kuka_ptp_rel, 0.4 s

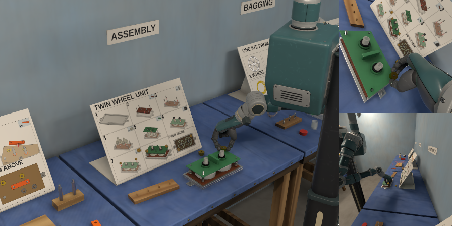R joints -27 32 -17 128 6 -56 22, 321 -143 65, 0 1 -100, 97 22 0, 18, tips 15 30 124, 24 64 125, 7 63 126, -10 40 59, -21 39 54. Torso joints 844. Base. Camera -258 1300 980, 44 -78 -45, -87 -50 1

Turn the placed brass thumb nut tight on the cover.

PTP_REL {A1 1.10, A2 5.62, A3 0.55, A4 -0.99, A5 11.76, A6 4.53, A7 -11.73}
GRIP(21.7)
SET_thumb({thumb_x -1.3, thumb_y -9.3, thumb_z 1.6})
SET_index({index_x 1.0, index_y 4.4, index_z 0.2})
SET_middle({middle_x 0.2, middle_y 5.0, middle_z 0.8})
SET_torso({t1 -0.9})
